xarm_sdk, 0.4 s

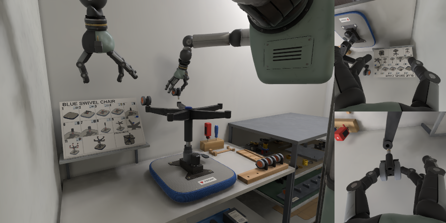R 712 -352 508, 38 -16 -91, 41 91 0, 42, tips 0 -31 144, 23 78 145, 0 29 146, -23 77 145. L 537 324 580, 28 -23 -93, 60 80 -2, 86, tips 0 52 145, 23 -103 129, 0 -51 147, -23 -103 129. Base. Camera -3 666 568, 61 -77 -17, -78 -62 -2
right.set_servo_cartesian([712.3, -352.0, 508.1, 179.7, 24.4, 155.9])
right.set_gripper_position(284)
right.move_thumb(0.0, -31.0, 144.3)
right.move_index(23.0, 78.0, 145.2)
right.move_middle(0.0, 28.8, 145.9)
right.move_ring(-23.0, 77.1, 144.7)
left.set_servo_cartesian([537.3, 324.2, 580.2, -179.0, 21.4, 143.2])
left.set_gripper_position(578)
left.move_thumb(0.0, 52.3, 145.0)
left.move_index(23.0, -102.6, 128.8)
left.move_middle(0.0, -51.2, 146.7)
left.move_ring(-23.0, -102.8, 129.1)
base.move(0.0, 0.0, 0.0)

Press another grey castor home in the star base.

right.set_servo_cartesian([709.4, -354.6, 494.9, 179.2, 25.5, 155.7])
right.set_gripper_position(184)
right.move_thumb(0.0, -2.5, 134.3)
right.move_index(23.0, 77.9, 145.2)
right.move_middle(0.0, -11.2, 128.0)
right.move_ring(-23.0, 77.9, 144.6)
left.set_servo_cartesian([537.1, 324.1, 580.3, -179.0, 21.4, 143.2])
left.set_gripper_position(574)
left.move_thumb(0.0, 51.9, 145.0)
left.move_index(23.0, -102.7, 128.7)
left.move_middle(0.0, -51.3, 147.1)
left.move_ring(-23.0, -102.8, 129.2)
base.move(0.1, 0.1, 0.0)
